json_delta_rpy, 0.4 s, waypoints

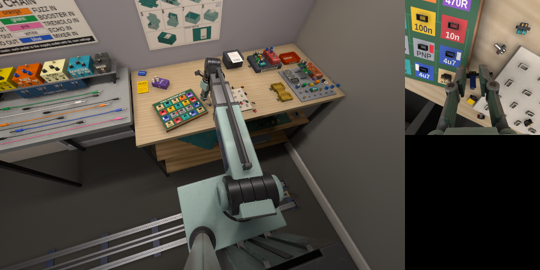R 668 -39 72, 3 18 -98, 49 -86 -15, 20. Base. Camera 18 152 790, 47 -13 -87, -27 -96 0

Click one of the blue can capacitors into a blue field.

{"arm": {"position": {"x": 7.2, "y": 39.0, "z": -1.0}, "rotation": {"roll": -12.4, "pitch": 14.4, "yaw": -8.9}, "grip": 0.00}}
